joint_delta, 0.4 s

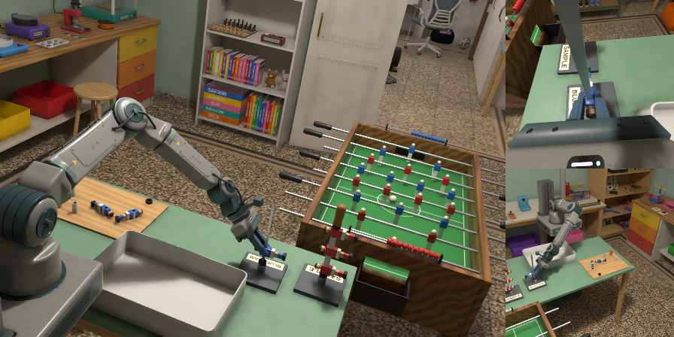R joints 3 72 -47 86 -2 18 -99, 532 -465 95, -6 -71 -70, -100 9 0, 17. Torso joints 575. Base. Camera -711 -593 1011, 87 14 -46, 24 -96 15

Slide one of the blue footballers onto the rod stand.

R504522506490502492512483 B500500500
